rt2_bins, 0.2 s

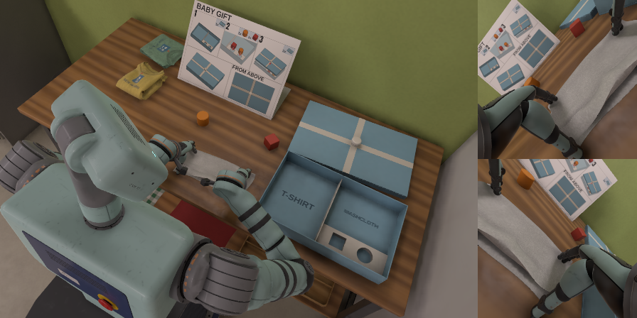R 421 -98 12, 1 0 -100, 100 -1 1, 81, tips 13 -12 103, 18 90 104, 4 93 105. L 421 99 13, 1 0 -100, -100 0 -1, 81, tips 13 12 103, 18 -88 105, 3 -93 104. Base. Camera -87 -298 994, 51 21 -83, 47 -88 7

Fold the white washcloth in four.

0 125 127 127 128 128 128 0 128 128 128 128 128 128 128 127 127 125 128 127 128 128 128 0 128 128 128 128 128 128 128 129 128 128 128 128
